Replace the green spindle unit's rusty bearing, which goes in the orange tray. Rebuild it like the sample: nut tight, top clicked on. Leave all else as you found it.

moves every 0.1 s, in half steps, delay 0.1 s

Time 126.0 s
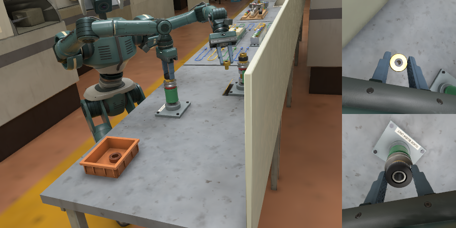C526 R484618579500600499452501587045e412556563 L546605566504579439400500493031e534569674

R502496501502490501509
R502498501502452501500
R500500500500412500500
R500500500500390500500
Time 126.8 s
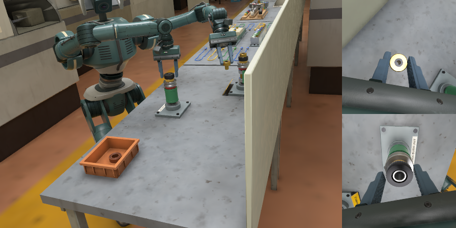C526 R485618579500600500400500500054e412561561 L546605566504579439400500493031e534569674

R500500500500388500500
R500502500500388500500
R500500500501388498500
R500500500501386498500
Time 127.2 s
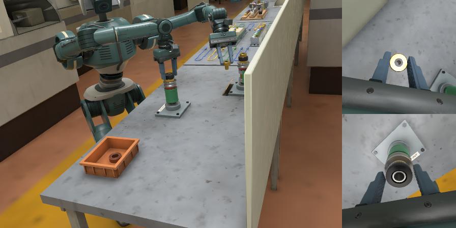C526 R485618579500600500433500426054e413564559 L546605566504579439400500493031e534569674

R500500500501388498500
R499500502500388500500
R498500499500388500500
R500500500501388498500
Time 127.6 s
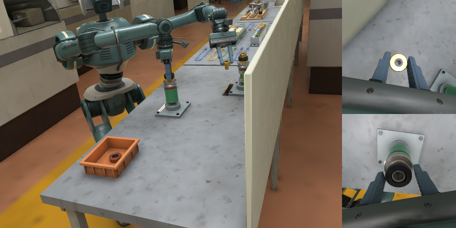C526 R485618579500600500509500400054e413567558 L546605566504579439400500493031e534569674

R500500500501388498500
R500502500501386498500
R500500500500388500500
R500500500500388500500
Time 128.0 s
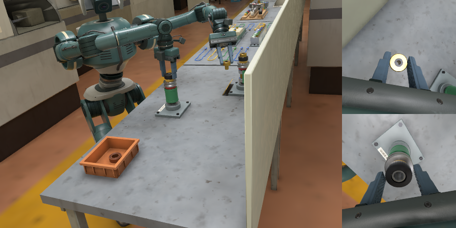C526 R485618579500600500580500440054e413570558 L546605566504579439400500493031e534569674

R499500502503388499500
R500500500503386499500
R498500499501386498500
R500500500501386498500
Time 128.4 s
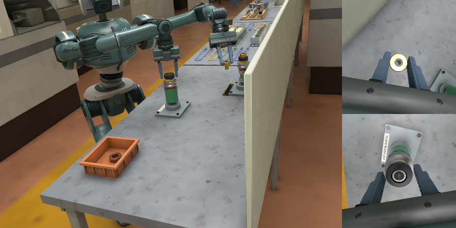C526 R485618579500600500598500518054e413572558 L546605566504579439400500493031e534569674

R500500500500386500500
R500502500500388500500
R500500500501388498500
R500500500501388498500
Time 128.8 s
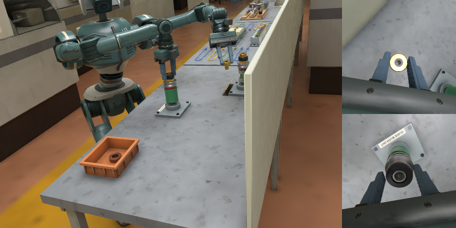C526 R485618579500600500553500585054e414574558 L546605566504579439400500493031e534569674

R500500500501396498460
R499500502500434500460
R500500500500484500460
R498500499499542502460
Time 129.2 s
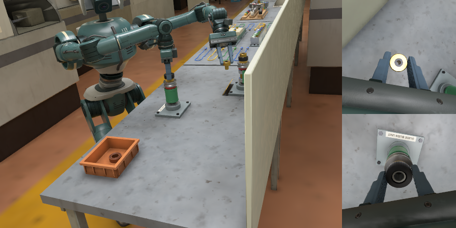C526 R485618579500600500496500600045e414575557 L546605566504579439400500493031e534569674

R498500499499588502490
R498500499499610502490
R500500500499614502490
R498500499499614502500
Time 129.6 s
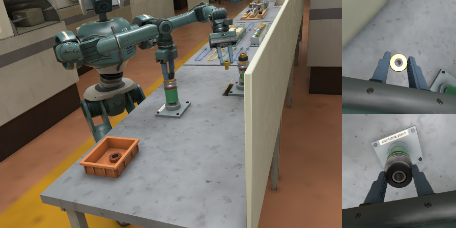C526 R485618579500600500555500583045e414574557 L546605566504579439400500493031e534569674

R498500499499612502500
R499500497498614503500
R499500497498614503500
R499500497498612503500e500482504
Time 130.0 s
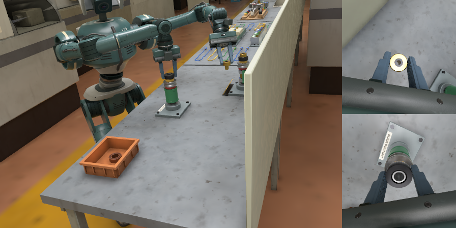C526 R485618579501600501599499515045e413573557 L546605566504579439400500493031e534569674

R498500499498612503500
R498498499498614503500
R498498499500614504500
R498498499500612504500
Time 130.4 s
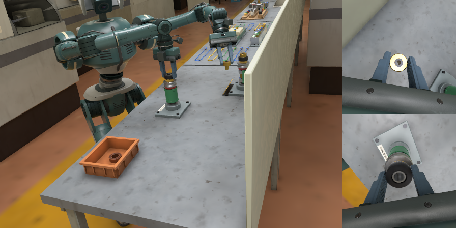C526 R485618579501600500578499438045e412570557 L546605566504579439400500493031e534569674

R498498499500612504500
R498498499501612503500
R500498500501614503500
R500498500501614503500
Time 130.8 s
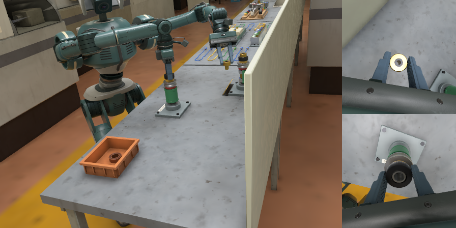C526 R485618579501600499507499400045e412568558 L546605566504579439400500493031e534569674

R500498500501614503500
R500498500502612501500
R500498500500612500500
R500498500500612500500
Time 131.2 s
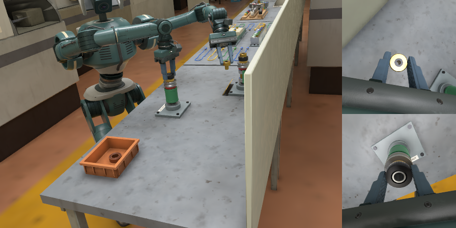C526 R485618579500600500431500427045e412565559 L546605566504579439400500493031e534569674

R500498500499614502500
R500498500499612502500
R500498500499612502500
R500496500499612502500
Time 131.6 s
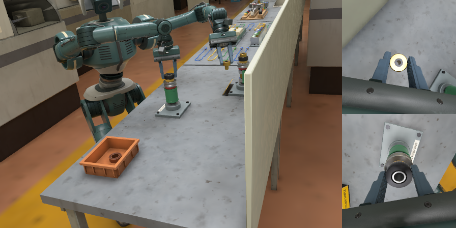C526 R485618579500600500400500501045e412563560 L546605566504579439400500493031e534569674

R502496501499612502500
R502496501501614503500e499474513
R502496501501604503500
R502496501501566503500
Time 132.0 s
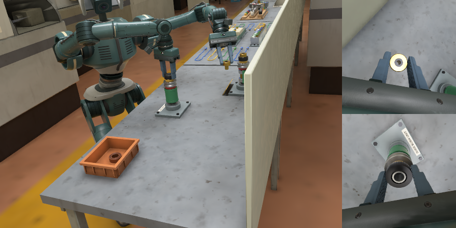C526 R485619579500600500433501574045e412558561 L546605566504579439400500493031e534569674

R502496501502526501500
hold
hold
R502496501502498501510
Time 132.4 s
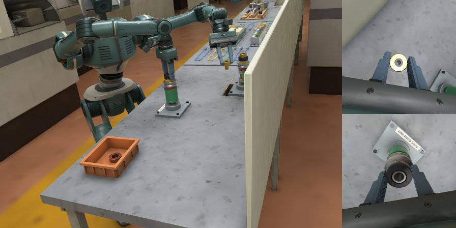C526 R484619579500600499450500586045e412557562 L546605566504579439400500493031e534569674

R502496501502490501509
R502496501502452501500
R499502502500412500500
R498502499500392500500
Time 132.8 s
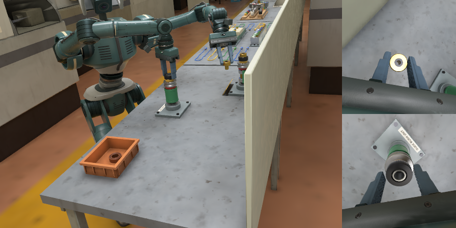C526 R485618579500600500431500572054e412557562 L546605566504579439400500493031e534569674

R498502499500388500500
R500500500501388498500
R500500500503386499500
R500500500500386500500
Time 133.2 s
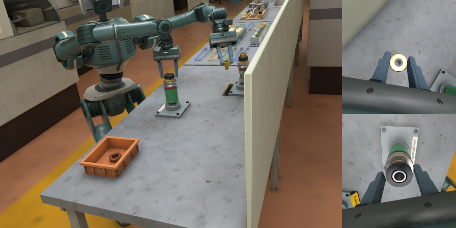C526 R485618579500600500400500499054e412561560 L546605566504579439400500493031e534569674

R500502500500388500500
R499500502501388498500
R498500499501388498500
R498500499501388498500
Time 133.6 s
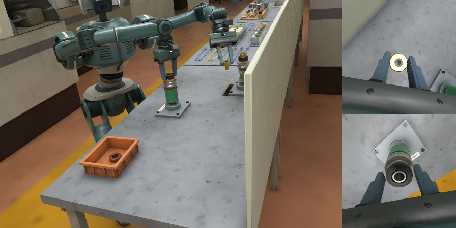C526 R485618579500600500433500425054e412565559 L546605566504579439400500493031e534569674

R500500500500388500500
R500500500500388500500
R500502500501386498500
R500500500501386498500
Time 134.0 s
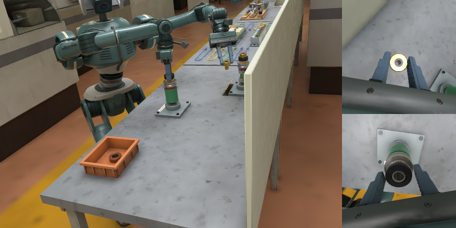C526 R485618579500600500510500400054e413568558 L546605566504579439400500493031e534569674

R500500500501388498500
R499500502500388500500
R500500500500388500500
R500500500501388498500
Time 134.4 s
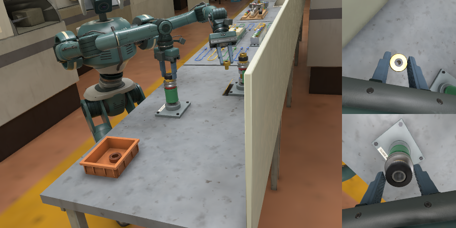C526 R485618579500600500580500440054e413570558 L546605566504579439400500493031e534569674

R500500500503388499500
R500500500501386498500
R500500500501386498500
R500500500500388500500
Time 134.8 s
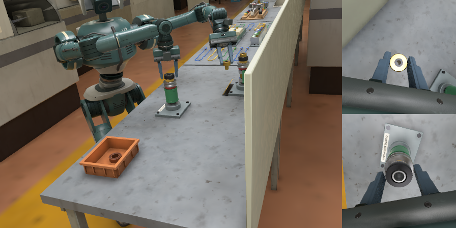C526 R485618579500600500598500518054e413572558 L546605566504579439400500493031e534569674

R500500500500388500500
R500502500500388500500
R498502499501386498500
R500500500503386499500
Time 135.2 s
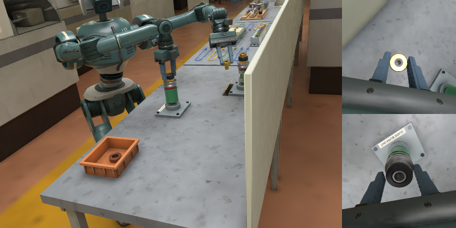C526 R485618579500600500553500585054e414574558 L546605566504579439400500493031e534569674

R500498500501396498460
R500500500500436500460
R500500500500484500460
R498500499499542502460
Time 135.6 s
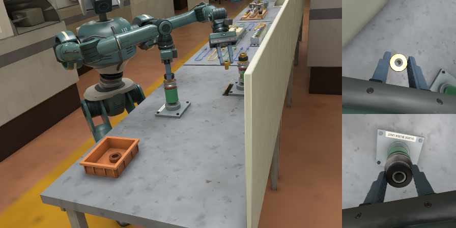C526 R485618579500600500496500600045e414575557 L546605566504579439400500493031e534569674

R498500499499588502490
R498500499499608502490
R500500500499612502490
R498500499499614502500
